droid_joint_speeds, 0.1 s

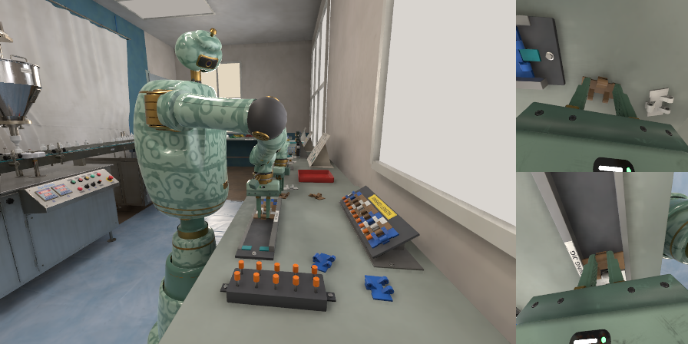R joints 93 25 -120 125 91 -79 37, 311 -91 35, 1 0 -100, -100 0 -1, 19. L joints 82 55 -106 123 93 -86 -93, 356 230 31, 0 0 -100, 18 98 0, 42. Torso joints 362. Base. Camera 405 -892 365, -13 97 -21, 99 13 -2

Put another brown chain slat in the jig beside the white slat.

[-0.08, -0.11, 0.00, -0.09, -0.05, 0.01, 0.04, 0.89, -0.09, -0.04, -0.01, -0.05, -0.10, 0.06, -0.01, 0.62, 0.000, 0.000, 0.000, 0.00]
